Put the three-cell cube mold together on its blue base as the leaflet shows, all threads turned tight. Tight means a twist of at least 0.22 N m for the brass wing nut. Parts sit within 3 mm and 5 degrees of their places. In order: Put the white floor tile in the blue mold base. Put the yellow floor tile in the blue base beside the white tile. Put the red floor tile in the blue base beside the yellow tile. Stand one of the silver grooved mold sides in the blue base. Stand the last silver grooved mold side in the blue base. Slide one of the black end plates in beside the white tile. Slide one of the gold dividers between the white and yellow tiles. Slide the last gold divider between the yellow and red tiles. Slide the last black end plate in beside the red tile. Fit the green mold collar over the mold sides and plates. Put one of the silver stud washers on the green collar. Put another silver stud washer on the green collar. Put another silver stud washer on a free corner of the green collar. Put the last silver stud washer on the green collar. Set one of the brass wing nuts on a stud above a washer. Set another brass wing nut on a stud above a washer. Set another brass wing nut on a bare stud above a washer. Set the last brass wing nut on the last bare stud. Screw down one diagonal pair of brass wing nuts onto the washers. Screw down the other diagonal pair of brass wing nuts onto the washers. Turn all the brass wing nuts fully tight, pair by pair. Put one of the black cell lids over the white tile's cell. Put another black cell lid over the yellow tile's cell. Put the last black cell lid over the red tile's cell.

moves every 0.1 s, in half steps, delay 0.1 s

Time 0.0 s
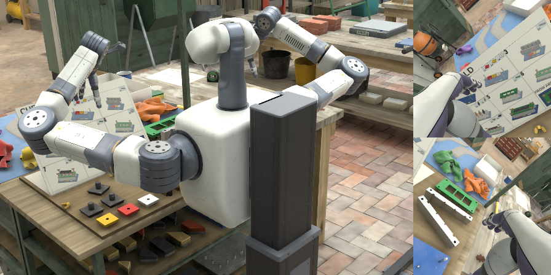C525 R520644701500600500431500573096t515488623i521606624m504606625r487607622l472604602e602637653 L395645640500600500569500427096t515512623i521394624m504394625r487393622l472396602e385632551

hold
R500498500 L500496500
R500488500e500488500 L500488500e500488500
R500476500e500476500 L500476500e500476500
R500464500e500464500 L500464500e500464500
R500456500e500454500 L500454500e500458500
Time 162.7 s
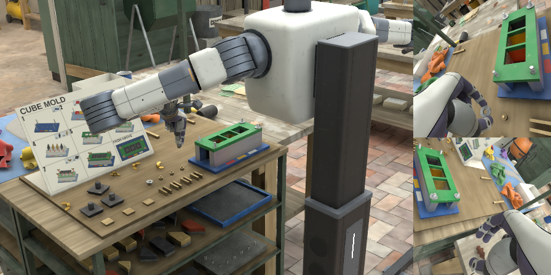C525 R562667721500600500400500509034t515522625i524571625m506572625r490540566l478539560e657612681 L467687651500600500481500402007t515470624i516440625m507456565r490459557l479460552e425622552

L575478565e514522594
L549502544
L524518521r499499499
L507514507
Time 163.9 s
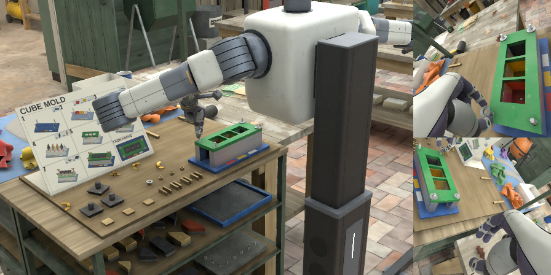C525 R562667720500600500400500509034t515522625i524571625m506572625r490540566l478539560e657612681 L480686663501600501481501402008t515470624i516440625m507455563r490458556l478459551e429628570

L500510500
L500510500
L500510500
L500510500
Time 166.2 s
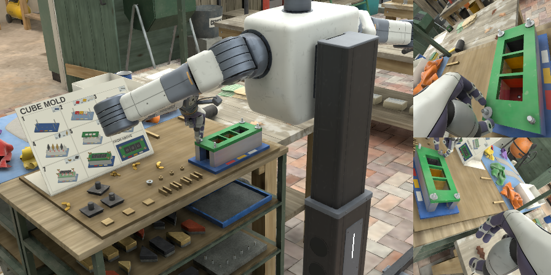C525 R562667720500600500400500509034t515522625i524571625m506572625r490540566l478539560e657612681 L480691663501600501481501402017t515477624i516433625m507456565r490459557l478459552e430631570

Lm500500506
Lm500500506r500500502l500500502
L500498500m500501504r500500502
L498484498m500500502
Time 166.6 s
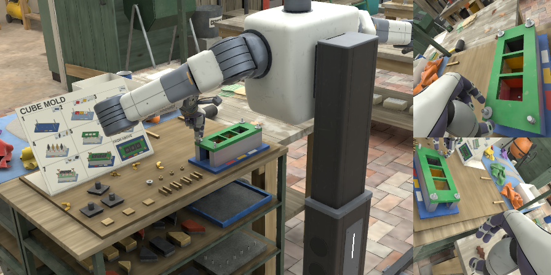C525 R562667720500600500400500509034t515522625i524571625m506572625r490540566l478539560e657612681 L480691663501600501481501402019t515477624i515430625m507457573r490460563l478460556e430631570

L496462496r500500502l501500502
L473462475r500500502
L439482447m500500501r500500502
L414512422498500502500l500500501
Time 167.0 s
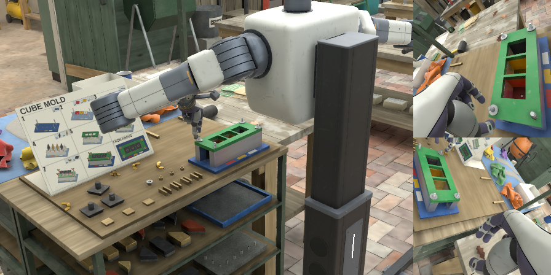C525 R562668721500600500400500509034t515522625i524571625m506572625r490540566l478539560e657612681 L477685660501600501481501402019t515477624i515430625m507457574r490460565l479460558e428628568

L405532411
L403544409
L403546411e502460406
L405546413e505458418
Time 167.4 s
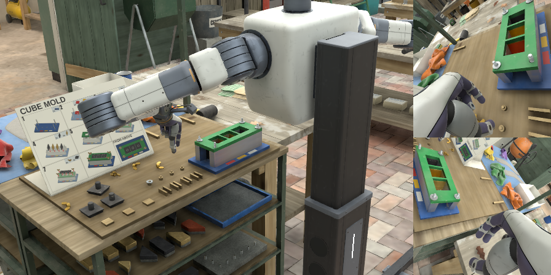C525 R562667720500600500400500509034t515522625i524571625m506572625r490540566l478539560e657612681 L458691642501600500481500402019t515477624i515430625m507457574r490460566l478460559e426621547

L409544417e507462432
L425542431500500502500
L449538454
L474526477
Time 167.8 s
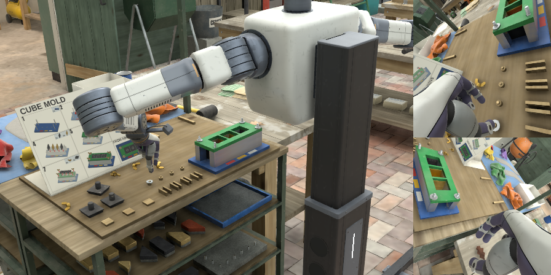C525 R562667720500600500400500510034t515522625i524571625m506572625r490540566l478539560e657612681 L442700627500600500481500402019t515477624i515430625m507457574r490460566l478460559e427614532

hold
L498502500
hold
hold
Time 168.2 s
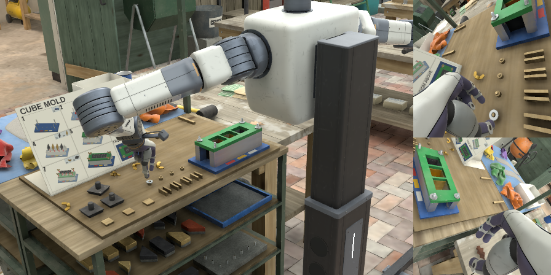C525 R562667721500600500400500509034t515522625i524571625m506572625r490540566l478539560e657612681 L439702625500600500481500402019t515477624i515430625m507457574r490460566l478460559e427614531

L500518500
L498534502
L498544502
L498542502
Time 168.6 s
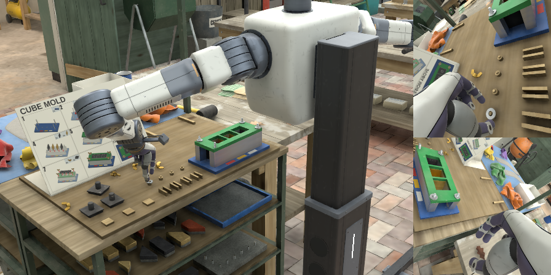C525 R562667720500600500400500509034t515522625i524571625m506572625r490540566l478539560e657612681 L439707625500600500481500402019t515477624i515430625m507457574r490460566l478460559e427615532

L500528500
hold
hold
hold
hold
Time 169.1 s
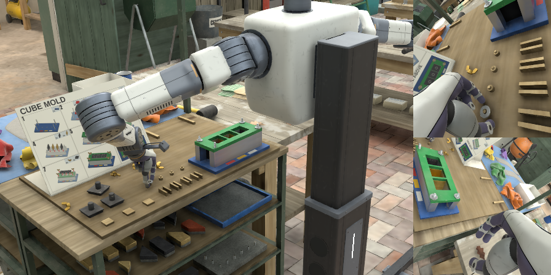C525 R562667720500600500400500509034t515522625i524571625m506572625r490540566l478539560e657612681 L439711626500600500481500402019t515477624i515430625m507457574r490460566l478460559e428618534

Lt500495500i500504500
hold
Li500504500
Lt500496500i500504500
Lt500496500i500504500
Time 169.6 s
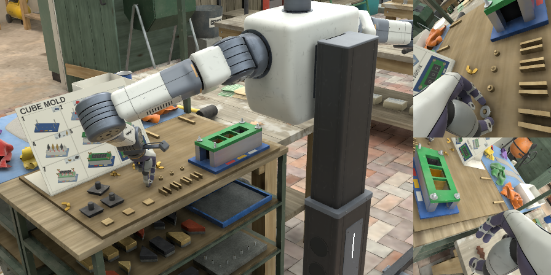C525 R562667720500600500400500509034t515522625i524571625m506572625r490540566l478539560e657612681 L439711626500600500481500402013t515473624i515433625m507457574r490460566l478460559e428618534

Li500504500
Lt499501500i500504500
Lt499500500i500501500
Lt500495499i500504499m500500499
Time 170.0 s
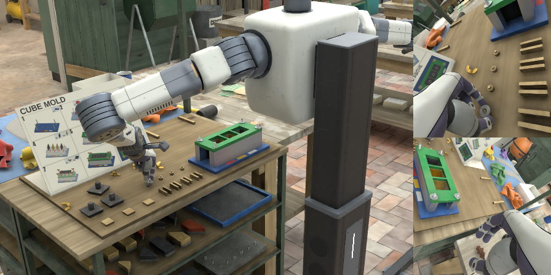C525 R562667720500600500400500509034t515522625i524571625m506572625r490540566l478539560e657612681 L439711626500600500481500402009t515471625i515437626m507457574r490460566l478460559e428618534

Lt501489497i501507497m500500497r500500497l501500498
L500496500t502487497i502510497
L502480500t501489497m500500497r500500497l501499497
L508460503t501489497m500500497r500500497
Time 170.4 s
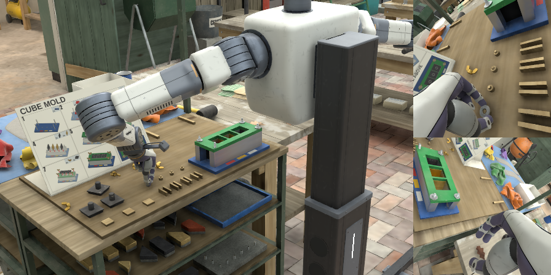C525 R562667720500600500400500509034t515522625i524571625m506572625r490540566l478539560e657612681 L439711626500600500481500402007t515469624i516438625m507457572r490460564l479460558e428618534

L536444516i501510497m500500497l501500498
L567440530i501511497m500500497r500500497l500500498
L594444541498502500500m500500497l500500498
L604452546m500500497r500499497l500500498
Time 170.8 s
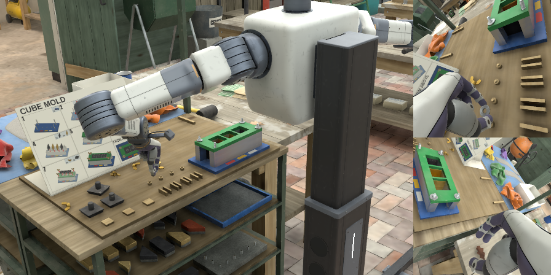C525 R562667720500600500400500509034t515522625i524571625m506572625r490540566l478539560e657612681 L446701628500600500481500402006t516469624i516438625m507457568r490460561l479460555e428616533

L610456546e495530548
L610456546m500500497r500499498l500499498e497536560
L610456546e500540572
L610456546e505544583
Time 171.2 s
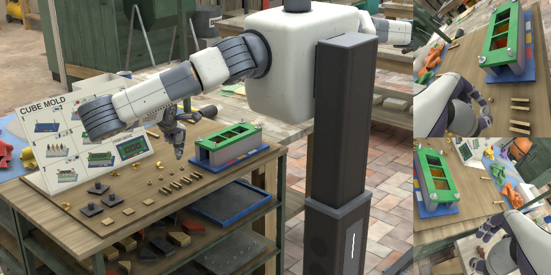C525 R562667720500600500400500509034t515522625i524571625m506572625r490540566l478539560e657612681 L467692637500600499480499402006t516469624i516438625m507457565r490459558l478460553e427622542

L608458546m500499499r500499499l500499499e508542591
L600464543e516540594
L573488530e517536568
L542512517e514528536
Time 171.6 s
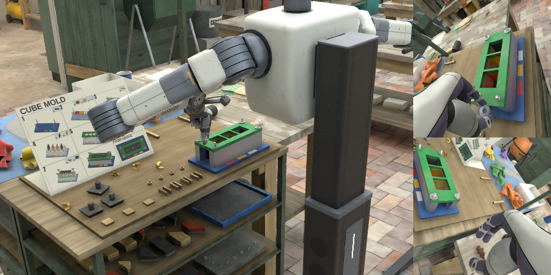C525 R562667720500600500400500509034t515522625i524571625m506572625r490540566l478539560e657612681 L488684646500600499480499402007t516469624i516438625m507456563r490458557l478458551e429631560

L515518506
L504508502502500498500
hold
hold
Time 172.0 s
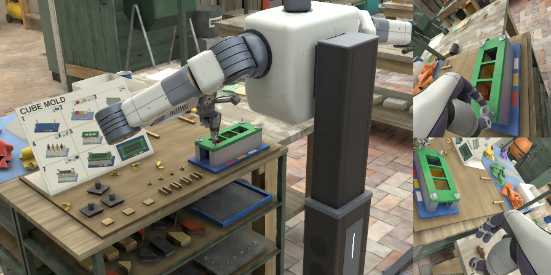C525 R562667720500600500400500509034t515522625i524571625m506572625r490540566l478539560e657612681 L494685649500600499480499402007t516469624i516438625m507456563r490458556l478458551e431635565

hold
L500500498502500500500
L498500498504500500500
L498504498506500501500
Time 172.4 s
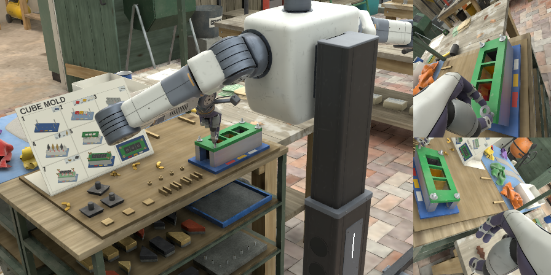C525 R562667721500600500400500509034t515522625i524571625m506572625r490540566l478539560e657612681 L494685649500600500480500402007t516469624i516438625m507456563r490458556l478458551e431635564

L498508498
L500510500
L500510502
L500510500
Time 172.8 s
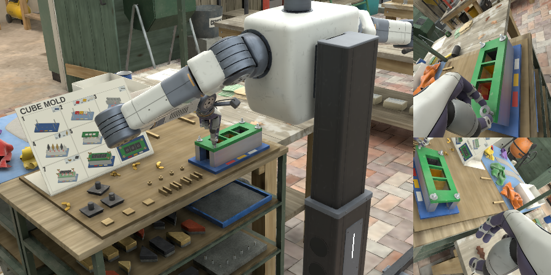C525 R562667720500600500400500509034t515522625i524571625m506572625r490540566l478539560e657612681 L493687648500600503480503402007t516469624i516438625m507456563r490458556l478458551e431636562

L500510498
L500510500
L500510500
L500510500
